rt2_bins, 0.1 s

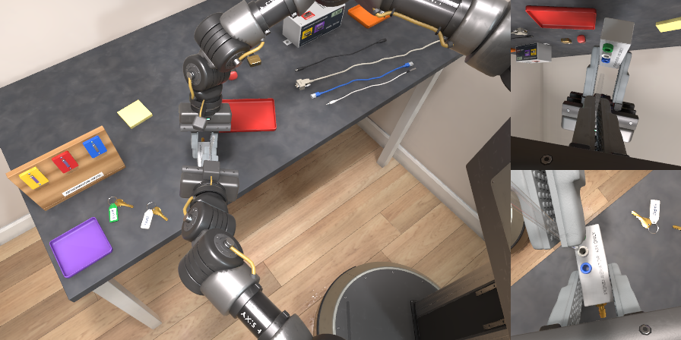R 660 -258 152, 9 34 -94, 96 22 17, 30. L 632 -213 214, 15 -94 -31, 98 9 20, 4. Camera 502 226 888, 4 -52 -86, -100 -7 0

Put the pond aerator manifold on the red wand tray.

0 128 128 128 128 128 128 255 129 128 125 128 128 128 254
